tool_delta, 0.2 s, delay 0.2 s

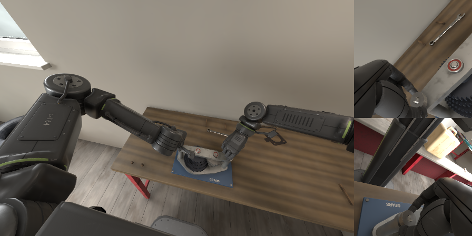R 222 477 238, 0 100 0, -73 0 -69, 12, tips 13 22 105, 13 56 106, 5 37 62, -9 34 56, -18 33 50. L 17 477 286, 0 100 1, -37 1 -93, 12, tips 13 -22 105, 13 -56 106, 5 -36 62, -9 -34 55, -18 -33 50. Base. Camera 1425, 0 72 69, 100 0 0

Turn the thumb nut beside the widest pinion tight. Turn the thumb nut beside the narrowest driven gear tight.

R500500501500500500488t504535482i506465481m500500495r500500497l501500498 L500500501500499500488t505463482i507536481m500500495r500500497l501500498 B500500500
